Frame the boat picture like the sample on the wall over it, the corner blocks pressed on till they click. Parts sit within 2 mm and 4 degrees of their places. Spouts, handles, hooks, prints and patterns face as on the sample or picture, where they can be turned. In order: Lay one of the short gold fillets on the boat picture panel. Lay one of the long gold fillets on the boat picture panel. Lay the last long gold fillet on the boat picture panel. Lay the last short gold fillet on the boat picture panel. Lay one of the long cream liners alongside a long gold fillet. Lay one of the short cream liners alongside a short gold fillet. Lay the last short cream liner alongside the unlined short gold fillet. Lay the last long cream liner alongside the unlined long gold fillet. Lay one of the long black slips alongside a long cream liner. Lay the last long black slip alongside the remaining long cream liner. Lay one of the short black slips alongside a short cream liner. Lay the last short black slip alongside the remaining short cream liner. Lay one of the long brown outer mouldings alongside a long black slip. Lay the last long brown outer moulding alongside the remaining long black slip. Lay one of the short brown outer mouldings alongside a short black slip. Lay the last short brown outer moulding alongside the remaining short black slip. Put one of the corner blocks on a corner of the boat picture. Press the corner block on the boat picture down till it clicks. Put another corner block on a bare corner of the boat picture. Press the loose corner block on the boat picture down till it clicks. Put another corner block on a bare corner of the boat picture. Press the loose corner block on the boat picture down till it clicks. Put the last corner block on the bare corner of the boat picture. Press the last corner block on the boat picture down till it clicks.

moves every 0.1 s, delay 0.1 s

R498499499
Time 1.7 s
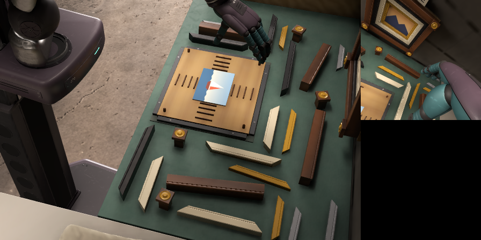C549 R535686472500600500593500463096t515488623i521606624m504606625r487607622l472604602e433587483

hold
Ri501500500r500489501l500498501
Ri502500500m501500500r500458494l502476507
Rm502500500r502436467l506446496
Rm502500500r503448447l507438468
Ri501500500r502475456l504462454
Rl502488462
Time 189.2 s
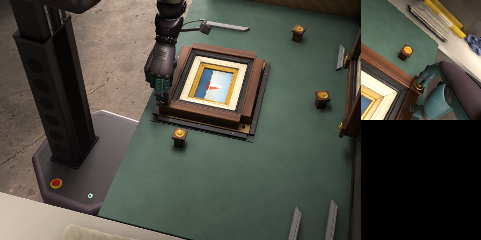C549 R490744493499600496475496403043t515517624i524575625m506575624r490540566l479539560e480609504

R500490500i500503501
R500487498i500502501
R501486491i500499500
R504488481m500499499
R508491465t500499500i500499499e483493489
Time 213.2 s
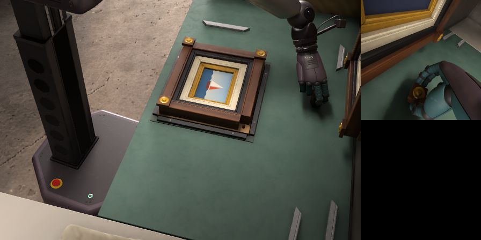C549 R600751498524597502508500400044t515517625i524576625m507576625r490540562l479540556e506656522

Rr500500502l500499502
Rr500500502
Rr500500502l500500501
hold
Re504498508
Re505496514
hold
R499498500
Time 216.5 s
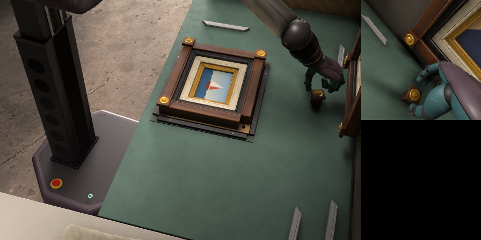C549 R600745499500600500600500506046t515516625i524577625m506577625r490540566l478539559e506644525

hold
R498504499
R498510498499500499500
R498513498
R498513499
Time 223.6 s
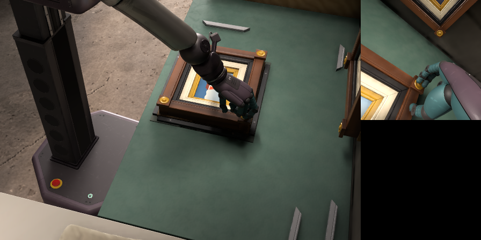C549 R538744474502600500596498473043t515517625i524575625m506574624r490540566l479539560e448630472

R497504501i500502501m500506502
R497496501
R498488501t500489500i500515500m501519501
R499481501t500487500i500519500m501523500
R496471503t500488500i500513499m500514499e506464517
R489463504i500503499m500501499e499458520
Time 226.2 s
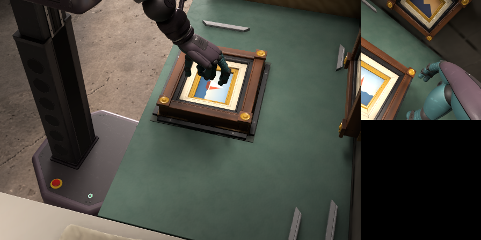C549 R516717479500600500596500473072t515503625i524590626m507591625r490540566l479539560e432597488

done
